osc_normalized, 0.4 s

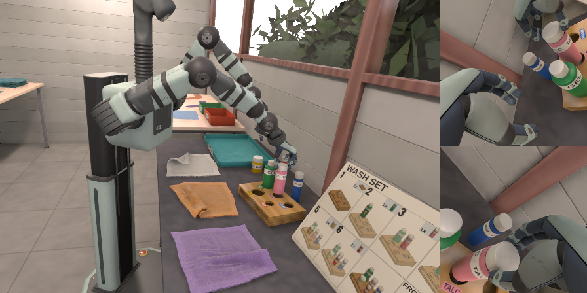R 596 69 170, 0 0 -100, 87 49 0, 31, tips 13 14 104, 20 59 105, 5 57 105, -9 36 46. L 513 209 219, 0 0 -100, -97 23 0, 38, tips 12 -14 105, 20 -65 106, 5 -64 106, -9 -34 55. Base. Camera 586 -918 578, -22 91 -34, 96 27 8

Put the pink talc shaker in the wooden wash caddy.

[0.008, -0.016, -0.049, 0.000, 0.000, 0.000, 0.58, -0.006, 0.001, 0.005, 0.000, 0.000, 0.000, 0.001, -0.005, -0.007, 0.000, 0.000, 0.000, 0.000, 0.000, 0.000, 0.000, 0.000, 0.000, 0.04, 0.000, 0.000, 0.000, 0.000, 0.000, 0.000, 0.000, 0.000, 0.000, 0.000, 0.000, 0.000, 0.000, 0.000, 0.000]
